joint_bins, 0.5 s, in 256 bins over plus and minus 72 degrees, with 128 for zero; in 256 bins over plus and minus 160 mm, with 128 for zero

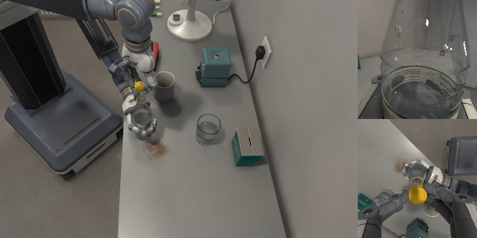R joints -16 99 262 0 -99 -165, 698 15 267, 0 0 -100, -100 -1 0, 21, tips 0 -21 145, 12 17 146, -12 17 146. L joints -9 56 154 155 -37 -69, 743 -4 86, 92 -40 0, -40 -92 1, 0, tips 0 7 141, 12 -1 142, -12 -1 142. Torso joints 700. Camera 1090 -328 892, -32 45 -84, 75 66 7

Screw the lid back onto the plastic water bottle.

128 122 126 127 133 127 13 128 128 128 128 128 128 128 128 128 128 128 128 128 128 128 0 128 128 128 128 128 128 128 128 128 128
